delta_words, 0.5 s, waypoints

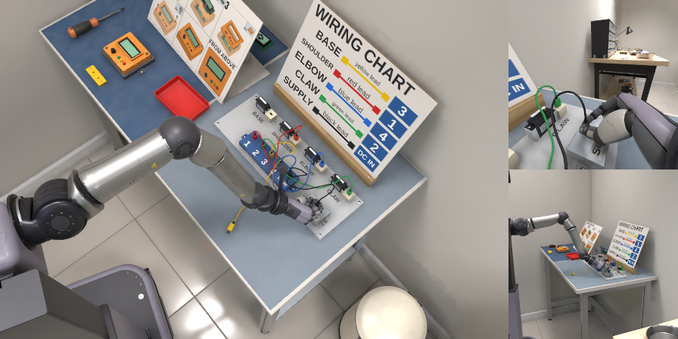R 198 1242 471, 62 63 47, 64 -5 -77, 2, tips 14 29 104, 14 48 105, 5 38 53, -9 36 47. Base. Camera 1286, 2 91 42, 100 -2 0

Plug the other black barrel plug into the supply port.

R left 1 down 4 tipaway 0 close 2t500523490i505477489m500500500r500499501 B500500500
